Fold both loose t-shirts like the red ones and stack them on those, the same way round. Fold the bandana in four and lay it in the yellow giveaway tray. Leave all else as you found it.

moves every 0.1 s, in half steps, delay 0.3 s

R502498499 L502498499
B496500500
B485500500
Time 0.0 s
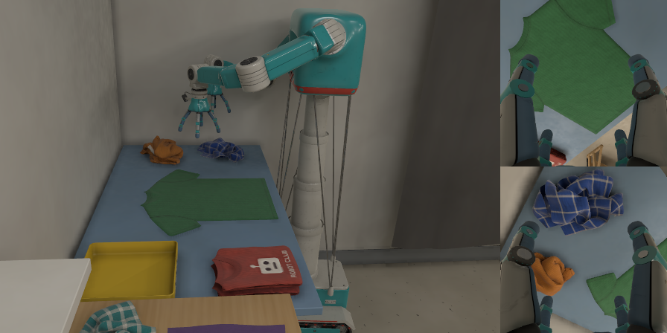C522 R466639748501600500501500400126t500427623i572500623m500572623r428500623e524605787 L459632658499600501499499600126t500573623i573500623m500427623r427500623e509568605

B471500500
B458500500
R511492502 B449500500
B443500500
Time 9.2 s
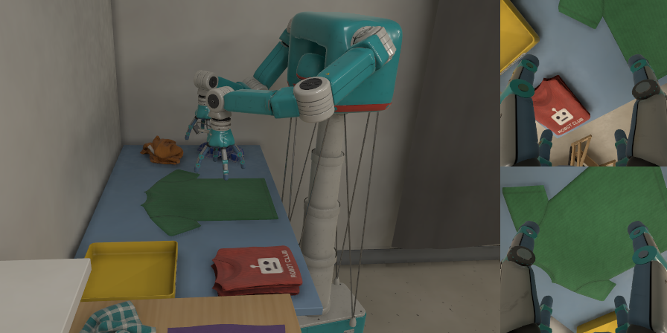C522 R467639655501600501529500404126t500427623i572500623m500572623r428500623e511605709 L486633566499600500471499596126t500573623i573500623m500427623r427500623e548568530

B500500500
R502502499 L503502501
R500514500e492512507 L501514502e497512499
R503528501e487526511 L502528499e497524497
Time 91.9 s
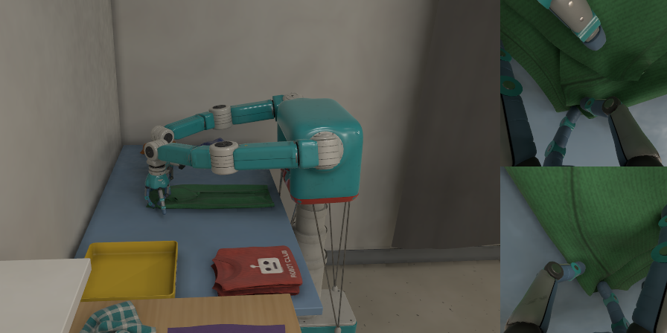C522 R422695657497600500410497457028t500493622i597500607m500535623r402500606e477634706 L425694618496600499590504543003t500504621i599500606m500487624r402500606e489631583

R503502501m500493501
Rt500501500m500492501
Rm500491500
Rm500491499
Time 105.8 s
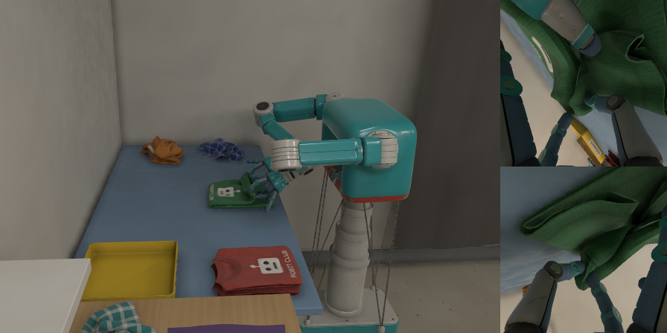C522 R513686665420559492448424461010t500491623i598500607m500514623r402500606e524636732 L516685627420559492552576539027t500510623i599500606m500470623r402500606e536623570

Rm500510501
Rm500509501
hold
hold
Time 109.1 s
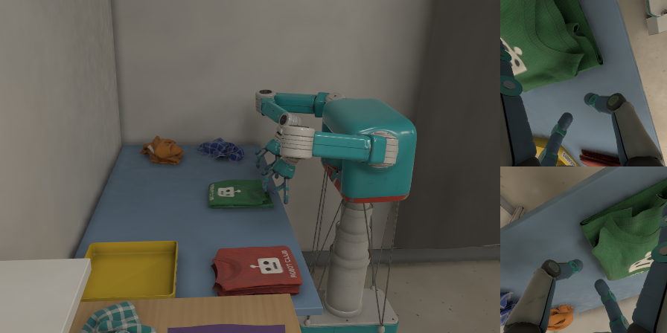C522 R524676676462593497417465458026t500490623i598500607m500530623r402500606e526623748 L531675618463593497584535542027t500510623i599500606m500470623r402500606e544605552

R468474538504500477500 L490476452501500476500
R468476538504500477500 L488478453502500478500
R467476536502500478500 L486478454503500480500
R467478532501500480500 L488480458503500480500
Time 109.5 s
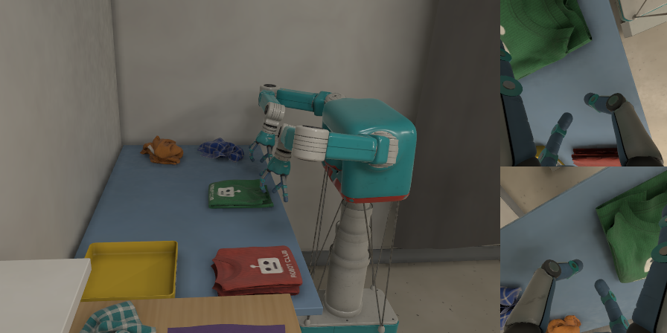C522 R518671684481598498411482457026t500490623i598500607m500530623r402500606e530619757 L529671608481598498589518542027t500510623i599500606m500470623r402500606e551602540

R470480529502500484500 L487482462502500482500
R475484525503500486500 L490484468501500487500
R486490514 L495490481499500492500
hold
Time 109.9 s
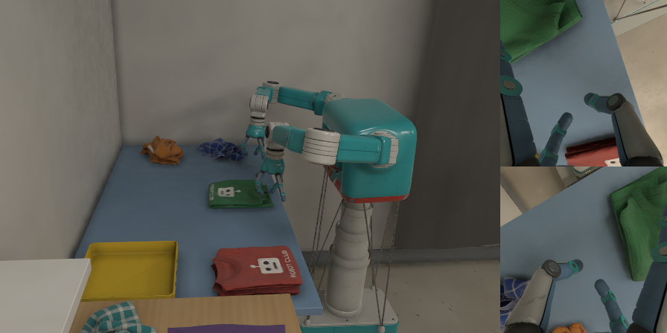C522 R511666691496600500410496457026t500490623i598500607m500530623r402500606e533617761 L526667599496600500590504542027t500510623i599500606m500470623r402500606e557601534

R501498502 L501498502500500500500
hold
Lt500509500i500500499m500490500r502500502
Lt500511500i492500507m500484502r511500509
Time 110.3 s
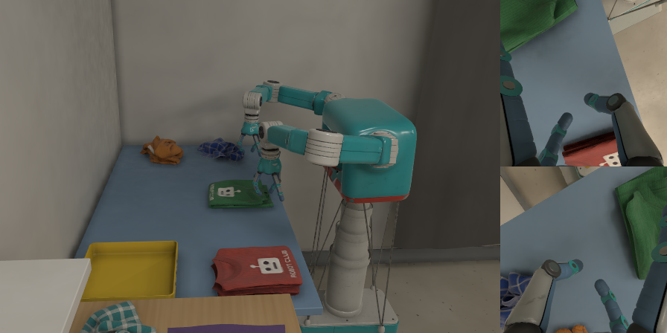C522 R509666693500600500410500457026t500490623i598500607m500530623r402500606e533617761 L525666597500600500591500542027t500510623i599500606m500470623r402500606e557602533

Lt500521504i492500507m500484501r512500509
Lt500526504i495500504m500484500r510500507
Lt500526503m500484499r507500504
Lt500526499m500484498
Lt500526496m500484497
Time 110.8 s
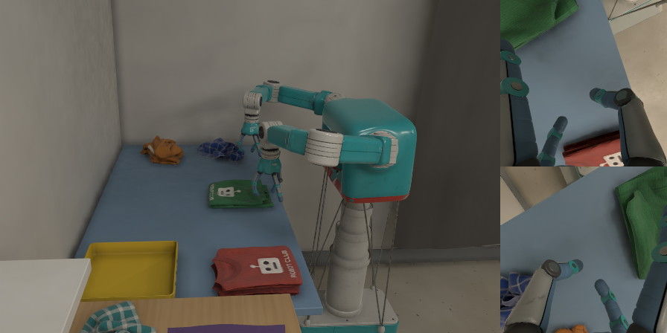C522 R509666693499600500410500457026t500490623i598500607m500530623r402500606e533617761 L525666597500600500591500542058t500527625i590500614m500456625r411500614e557602533

Lt500524494i504500497m500486497
Lt500517496m500490498
Lt500511497m500493499
Lt500508498i502500499m500494499
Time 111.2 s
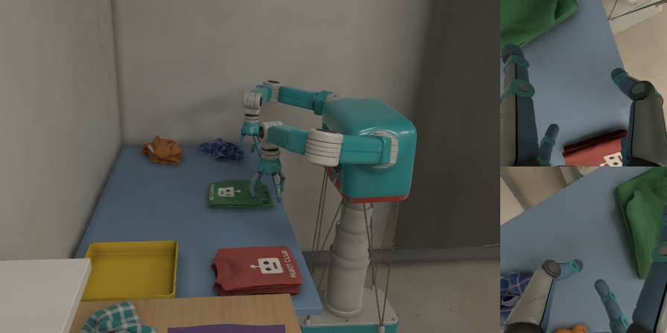C522 R509666693499600500410500457026t500490623i598500607m500530623r402500606e533617761 L525666597500600500591500542104t500556626i587500616m500439623r416500617e557602533

Lt500507498m500494499
Lt500507497m500494498
Lt500506497i498500501m500494498
R501496502500498500500 L497496510500498500500i497500502m500494498
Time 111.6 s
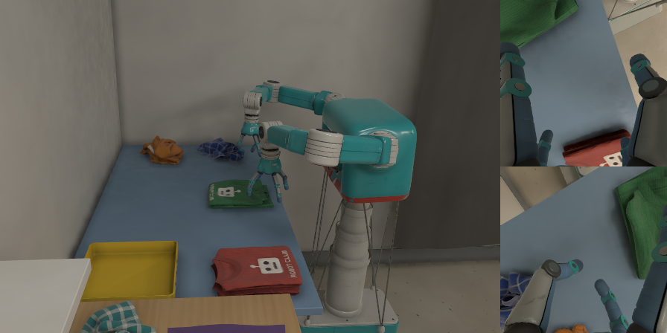C522 R509666693499600500410500457026t500490623i598500607m500530623r402500606e533617761 L525666597500600500591500542126t500576621i590500614m500427621r416500617e557602533

R499496503500494500500 L493498520500496500500i496500502m500495498e486492518
R498496505500492500500 L489498528500494500500i496500502m500496498e480494525
R498498505500490500500 L488498530500492500500m500497499
R498498505500488500500 L485500534500492500500
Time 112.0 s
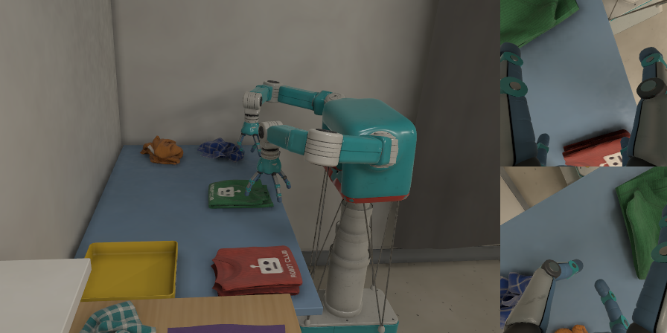C522 R509666693499600500410500456026t500490623i598500607m500530623r402500606e533617761 L525666598500600500590500543126t500583618i588500615m500420619r416500617e557602534

R498496507500486500500 L485502538500492500500
R498496507500486500500 L482502541500490500500
R498496507500486500500 L482502541498490501500
R497496508500484500500 L481504544498490501500
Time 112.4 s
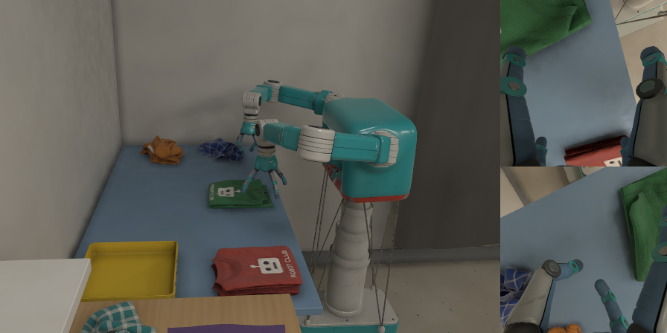C522 R508666694500600500414500450026t500490623i598500607m500530623r402500606e533617762 L522666604500600500588500548126t500584617i584500617m500416617r416500617e552601539

R495496508500482500500 L479504545501490502500
R495496508500482500500 L479506545501490502500
R497496508500482500500 L481508544500488500500
R497496510500482500500 L481510544500488500500
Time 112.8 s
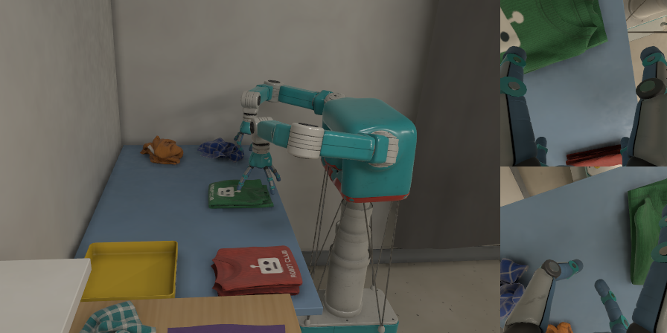C522 R508665696500600500420500440026t500490623i598500607m500530623r402500606e534617763 L518667613500600499584500554126t500584617i584500617m500416617r416500617e546602548

R497496510500482500500 L478510543501488502500
R497496508501482502500 L477510541501488502500
R497496508501482502500 L478512538500490500500
R497496510500482500500 L480518538500490500500
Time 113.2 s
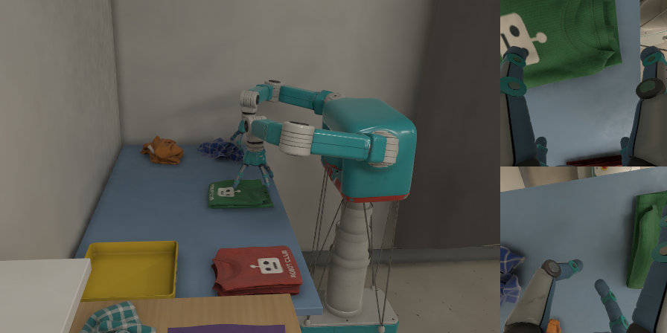C522 R506665698500600500430500429026t500490623i598500607m500530623r402500606e535617764 L512670624500600500579500562126t500584617i584500617m500416617r416500617e540605560

R497498510500484500500 L483522534501490502500
R497496508500484500500 L484526532501490502500
R496496506500484500500 L484528530500490500500
R496496506500486500500 L485530527500490500500
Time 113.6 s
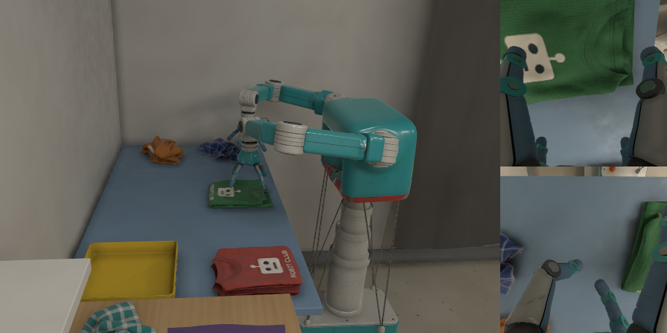C522 R505665700500600500439500421026t500490623i598500607m500530623r402500606e535617765 L508673632501600499574500567126t500584617i584500617m500416617r416500617e538608567

R498496507500488500500 L486530525501492502500
R498496505500488500500 L488526520501494502500
R498496505500488500500 L489524517500494500500
R500496504500490500500e504490505 L491522516500494500500
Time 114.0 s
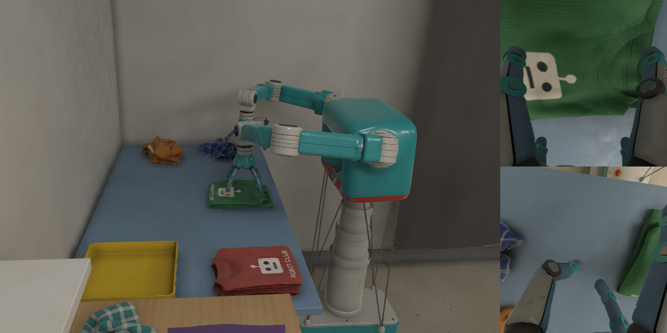C522 R504665701500600500450500414026t500490623i598500607m500530623r402500606e536617766 L504681639500600500568500573126t500584617i584500617m500416617r416500617e535614577

R500496504500492500500e504490505 L494516513500496500500
Re500498500 L498508507
L501504502
L500496500501498502500
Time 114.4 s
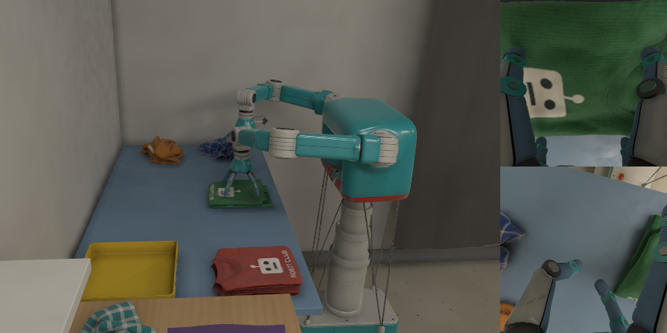C522 R503664702500600500457500410026t500490623i598500607m500530623r402500606e536615767 L501686643500600500564500576126t500584617i584500617m500416617r416500617e535617582

hold
hold
hold
hold
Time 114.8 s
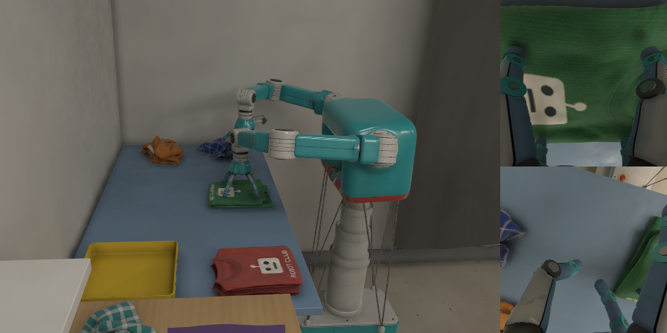C522 R503664703500600500458500409026t500490623i598500607m500530623r402500606e536616767 L501687643500600500564500577126t500584617i584500617m500416617r416500617e535618582

L502500499
L502504499
L500506500
L500506500
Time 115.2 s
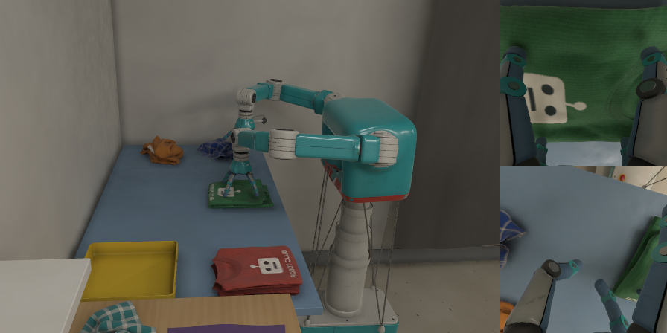C522 R503664703500600500458500409026t500490623i598500607m500530623r402500606e536616767 L501687643500600500564500577126t500584617i584500617m500416617r416500617e535617582

L502508499
L503510501
L503510501
L500510500
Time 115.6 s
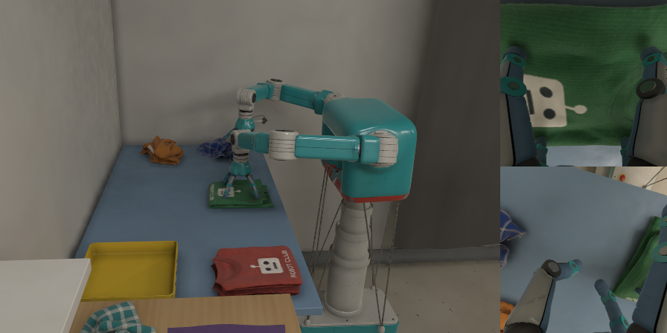C522 R503664703500600500458500409026t500490623i598500607m500530623r402500606e536616767 L501689643500600500564500577126t500584617i584500617m500416617r416500617e535618582

L500510500
L503510501
L503508501e500500504
L503508501
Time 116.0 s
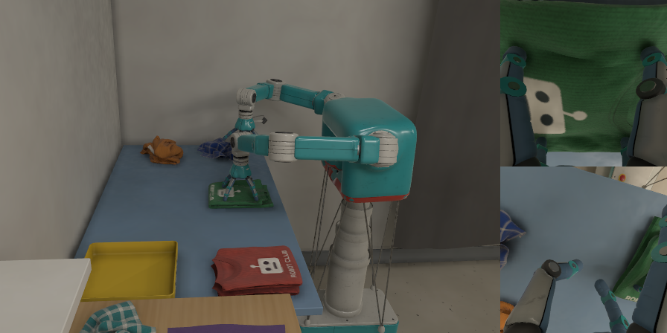C522 R503664703500600500458500409026t500490623i598500607m500530623r402500606e536616767 L500692643500600500564500577126t500584617i584500617m500416617r416500617e535620582

L502506499
L502506499
L502506499
hold
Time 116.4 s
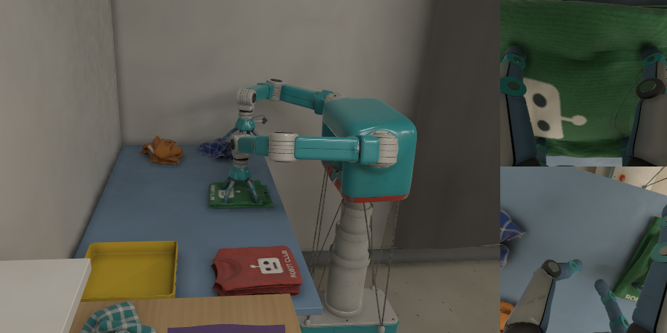C522 R503664703500600500458500409026t500490623i598500607m500530623r402500606e536616767 L501694643500600500564500577126t500584617i584500617m500415617r416500617e535621583

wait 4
L502504499499496498500
L502504499499490498500
L499504498500484500500
L499504498500480500500
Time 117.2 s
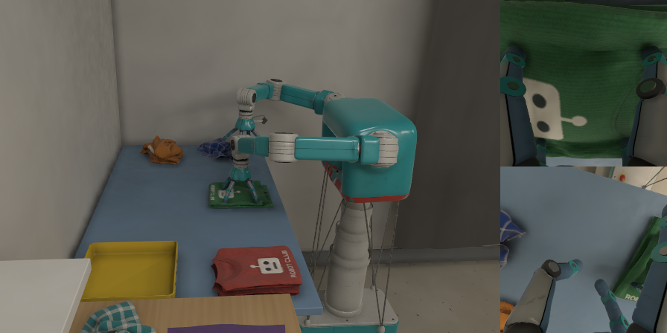C522 R503664703500600500458500409026t500490623i598500607m500530623r402500606e536616767 L501694643500600500563500578126t500584617i585500617m500415617r416500616e535621583

L499504496498478501500
L499504496498474501500
L499502496500472500500
L497502497500472500500
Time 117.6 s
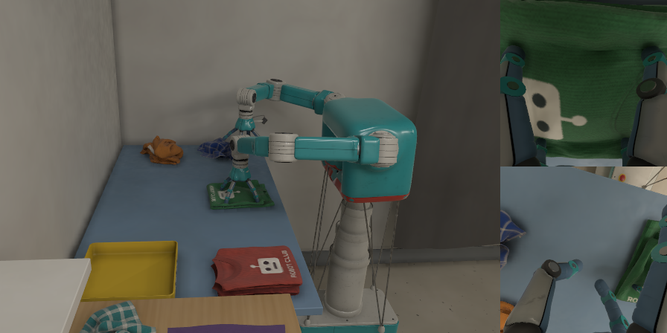C522 R503664703500600500458500409026t500490623i598500607m500530623r402500606e536616767 L500694643500600500553500585126t500584617i585500616m500415617r416500616e535621583

L497504497500474500500
L499504498499474498500
L499504496499474498500
L499504496498478501500
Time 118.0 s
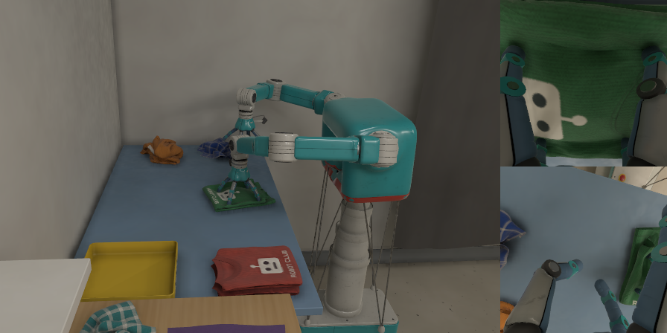C522 R503664703500600500458500409026t500490623i598500607m500530623r402500606e536616767 L499694643500600500538500593126t500585617i585500616m500415617r416500616e535621583

L499502496498482501500
L499502498500484500500
hold
hold
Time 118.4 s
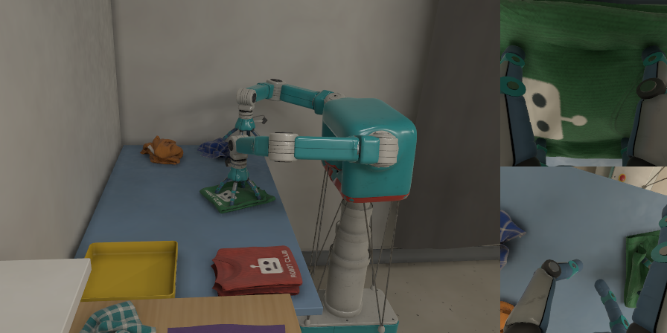C522 R503664703500600500458500409026t500490623i598500607m500530623r402500606e536616767 L499694642500600500521500598126t500585617i585500616m500415617r416500616e535621583

hold
hold
hold
hold
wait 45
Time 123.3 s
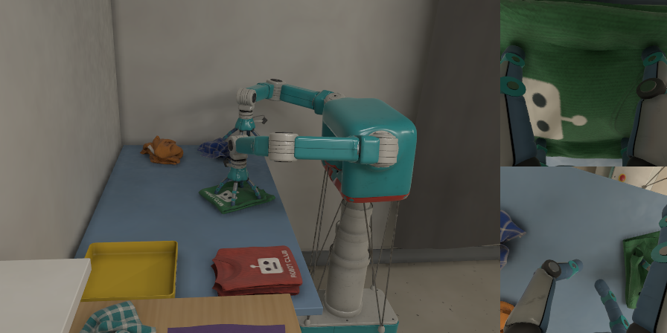C522 R503664703500600500458500409026t500490623i598500607m500530623r402500606e536616767 L499694643500600500518500598126t500585617i585500616m500415617r416500616e535621583

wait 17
L501504497500492500500
L500504496500488500500
L500504494500486500500
L500504494499484498500
L502502493499484498500
L502502493498482501500
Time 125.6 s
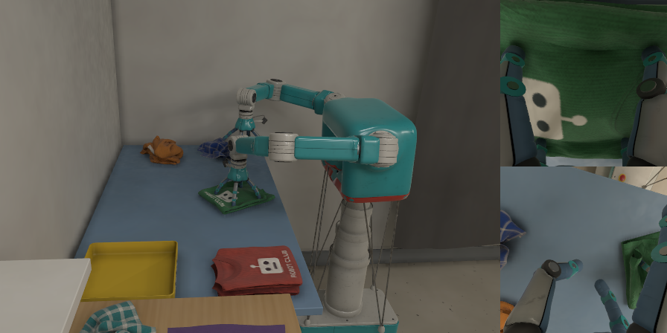C522 R503664703500600500458500409026t500490623i598500607m500530623r402500606e536616767 L498694642500600500512500599126t500585617i585500616m500415617r416500616e535621583

R502498499 L499504492498480501500
L499504492500480500500
L501504491500480500500
L500504489500478500500
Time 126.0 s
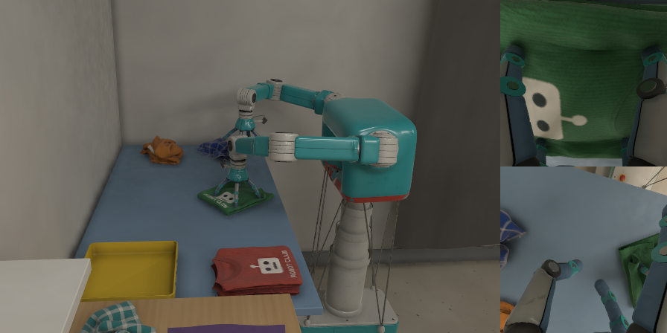C522 R503664703500600500458500409026t500490623i598500607m500530623r402500606e536616767 L498694641500600500501500600126t500585617i585500616m500415617r416500617e535620582

L500502489500478500500
L500504489500476500500
L499504487499476498500
L501502487497474499500
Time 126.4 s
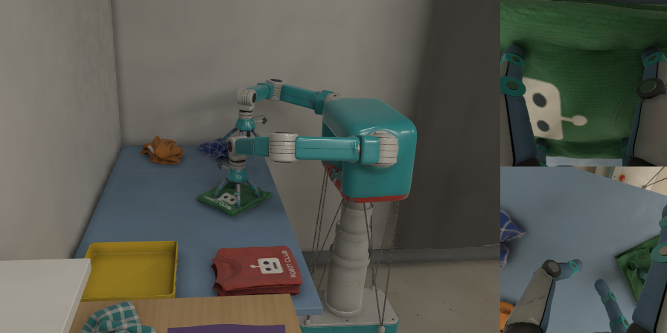C522 R503664703500600500458500409026t500490623i598500607m500530623r402500606e536616767 L498694640500600500487500599126t500585617i585500616m500415617r416500616e535620581

L501504485498474501500
L499504486500474500500
L501502485500472500500
L500502483500470500500
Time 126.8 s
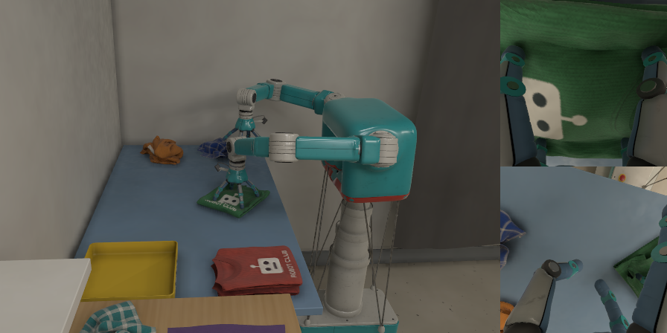C522 R503664703500600500458500409026t500490623i598500607m500530623r402500606e536616767 L498694637500600500468500595126t500585617i585500616m500415617r416500616e535620579

L500504483500470500500
L500504483498470501500
L501502480498470501500
L501502480500470500500
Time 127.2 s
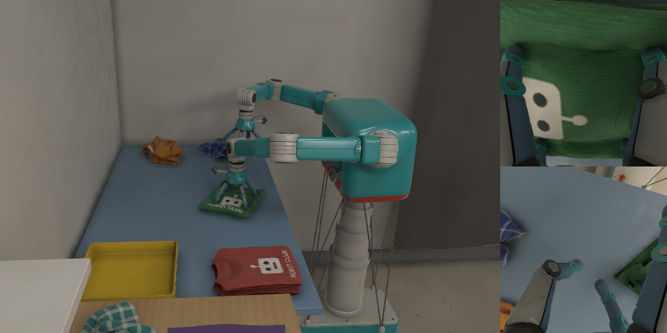C522 R503664702500600500458500409026t500490623i598500607m500530623r402500606e536616767 L497694634500600500450500586126t500585617i585500616m500415617r415500616e535619577

L501504480500470500500
L501504480500468500500
L500504478500468500500
L502504478500468500500
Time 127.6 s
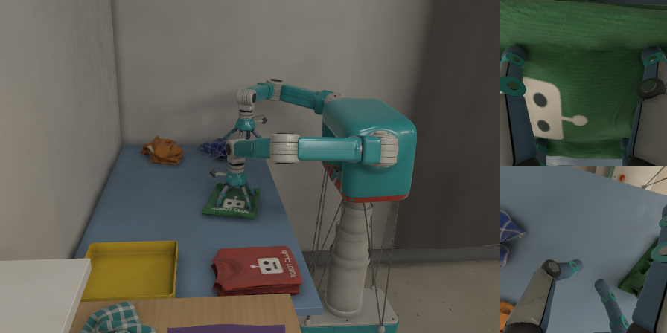C522 R503664702500600500458500409026t500490623i598500607m500530623r402500606e536616767 L497694631500600500435500576126t500585617i585500617m500415617r415500616e535619575

L501504476497468499500
L502502473497466499500
L502502473500466500500e504494481
L502504473500468500500e505490481
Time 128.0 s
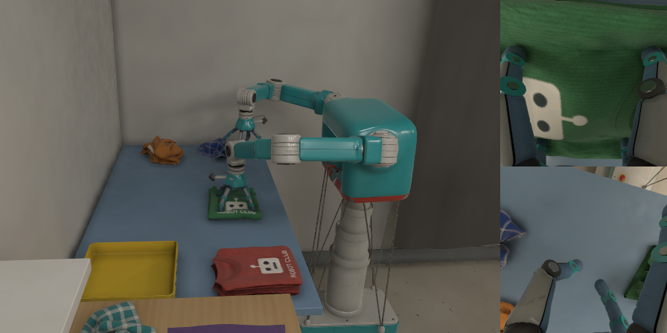C522 R503664703500600500458500409026t500490623i598500607m500530623r402500606e536616767 L497694627500600500418500557126t500585617i585500617m500415617r415500616e536618571

L502504471498468501500
L502502471498466501500
L503502469500466500500
L503504469500468500500
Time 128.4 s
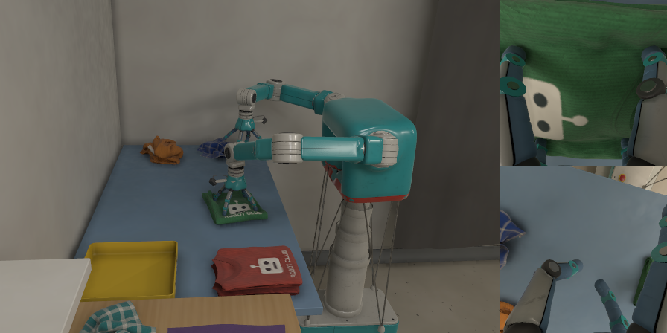C522 R503664703500600500458500409026t500490623i598500607m500530623r402500606e536616767 L497694622500600500407500536126t500585617i585500617m500415617r415500616e537616567

L503504469500468500500
L503502469498468501500
L504502466497468499500
L505502468500470500500
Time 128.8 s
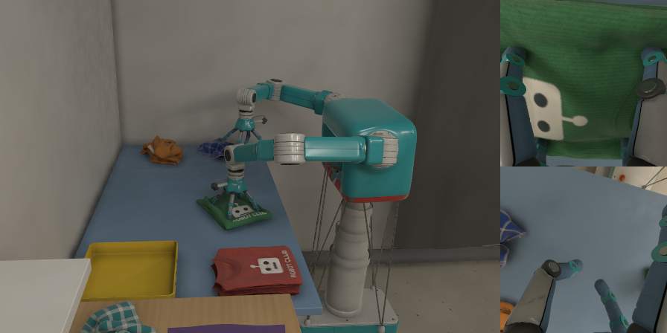C522 R503664703500600500458500409026t500490623i598500607m500530623r402500606e536616767 L497694616500600500401500513126t500584617i585500617m500415617r415500616e538615562

L505504468500470500500
L505504468500470500500
L505502468498470501500
L505502468498472501500
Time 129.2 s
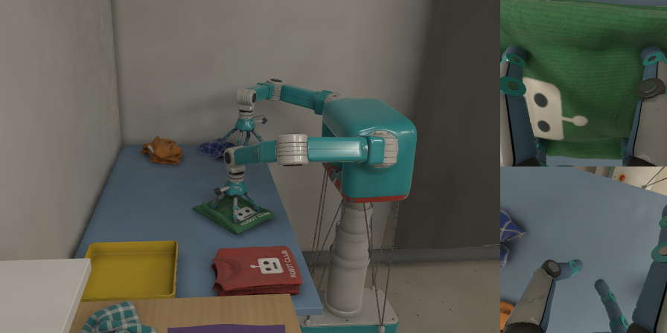C522 R503664703500600500458500409026t500490623i598500607m500530623r402500606e536616767 L497694610500600500400500494126t500584617i585500617m500415617r415500616e539614559

L504502466500472500500
L505504468499472498500
L505504468497474499500
L505502470498474501500
